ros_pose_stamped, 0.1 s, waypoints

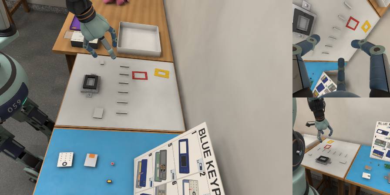R 336 229 184, 37 23 -90, 87 24 42, 69, tips 0 -60 146, 30 17 147, -29 17 147. Base. Camera 563 -304 638, -6 63 -77, 95 27 15
pose: {position: {x: 0.3365, y: 0.2289, z: 0.1840}, orientation: {x: 0.579, y: 0.784, z: 0.208, w: 0.082}}
gripper: {position: 0.0689}
thumb: {thumb_x: 0.0000, thumb_y: -0.0597, thumb_z: 0.1464}
index: {index_x: 0.0295, index_y: 0.0169, index_z: 0.1467}
middle: {middle_x: -0.0292, middle_y: 0.0167, middle_z: 0.1466}
base: {forward: 0.0000, left: 0.0000, turn_left: 0.000}

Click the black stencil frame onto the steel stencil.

finished: true
